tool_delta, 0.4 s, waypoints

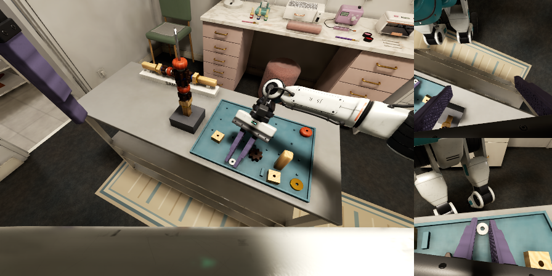R 89 487 240, -43 74 -51, -76 0 64, 24. L -269 174 159, 0 100 0, -99 0 -10, 128. Camera 1258, 0 82 57, 100 0 0

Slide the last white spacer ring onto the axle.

R587564384470500532476 L500500500
